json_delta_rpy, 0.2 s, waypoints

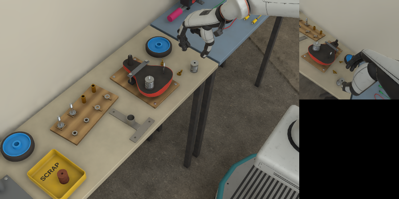R 564 21 124, 0 2 -100, 100 2 0, 54, tips 21 29 177, 34 104 178, 9 104 178, -14 57 94, -30 56 85. Base. Camera 54 965 1146, 38 -50 -78, -79 -61 0

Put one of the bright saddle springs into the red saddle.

{"arm": {"position": {"x": -0.4, "y": -10.7, "z": -54.4}, "rotation": {"roll": -0.9, "pitch": 0.3, "yaw": -3.4}, "grip": 0.40, "thumb": {"thumb_x": 0.2, "thumb_y": -0.6, "thumb_z": 0.2}, "index": {"index_x": 0.0, "index_y": 0.2, "index_z": 0.0}, "middle": {"middle_x": 0.0, "middle_y": 0.6, "middle_z": 0.0}, "ring": {"ring_x": 0.5, "ring_y": 0.6, "ring_z": -0.3}, "little": {"little_x": 0.7, "little_y": 0.3, "little_z": -0.9}}}
